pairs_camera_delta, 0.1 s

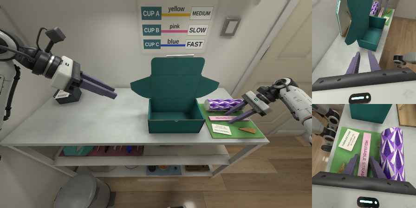R 427 81 606, -56 61 56, -1 -68 73, 46. L -173 -45 408, 60 32 73, 48 60 -65, 30. Base. Head -4 43. Camera 499, 0 -73 -68

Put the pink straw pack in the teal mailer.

R: position x=+0 y=-1 z=+0 rotation rx=+0.0 ry=-0.1 rz=+0.0 grip=-3 | L: position x=+0 y=+0 z=+0 | base forward=+0 left=+0 turn_left=+0.0 | head pan=-0.2 tilt=-0.1
